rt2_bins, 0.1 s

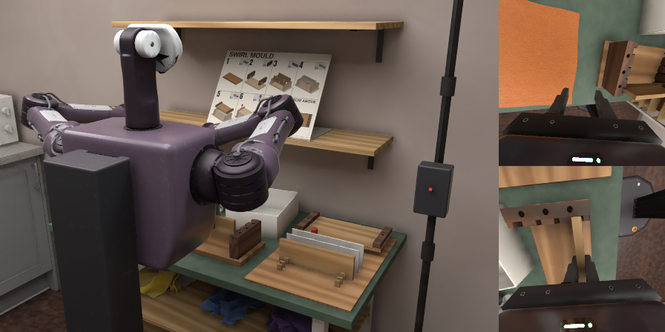R 444 88 970, -1 0 -100, -100 4 1, 12. L 470 377 1000, -1 -27 -96, -4 -96 27, 50. Base. Camera -697 -659 1588, 84 45 -30, 48 -88 0

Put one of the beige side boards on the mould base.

0 128 128 126 128 128 128 255 128 128 128 128 128 128 140 128 128 128
